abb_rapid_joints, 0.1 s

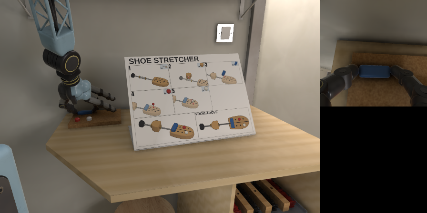R joints -3 51 8 100 -146 10 -131, 889 125 42, 59 8 -81, 19 -98 4, 59, tips 0 -40 175, 30 125 157, 0 43 185, -30 125 157. Torso joints 628. Base. Camera 68 -206 318, 95 1 -31, 0 -100 -1
MoveAbsJ [-3.0,51.4,7.9,100.3,-146.1,9.6,-131.0], vmax, fine, tool0;
g_MoveTo 58.9;
Set_thumb [0.0,-39.6,175.3];
Set_index [30.3,124.6,156.9];
Set_middle [0.0,42.5,184.6];
Set_ring [-30.3,124.6,156.9];
Set_torso [628.5];
Set_base [0.0,0.0,0.0];

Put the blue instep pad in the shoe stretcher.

MoveAbsJ [-2.9,51.4,8.0,100.3,-146.2,9.5,-131.0], vmax, fine, tool0;
g_MoveTo 44.1;
Set_thumb [0.0,-38.5,175.7];
Set_index [30.3,125.0,157.2];
Set_middle [0.0,38.2,185.1];
Set_ring [-30.3,125.0,157.2];
Set_base [-0.1,0.0,0.0];
